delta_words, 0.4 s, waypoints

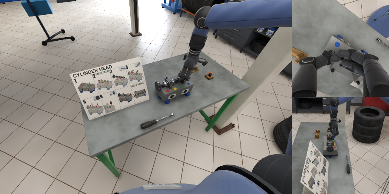R 265 566 654, 0 100 0, -60 0 -80, 0, tips 0 -10 158, 15 2 156, -15 15 161. Base. Head -12 49. Camera 1540, 0 76 65, 100 0 0

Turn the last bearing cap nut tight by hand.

R left 5 down 1 near 5 cw 44t500512491i500496497m500484492 B500500500
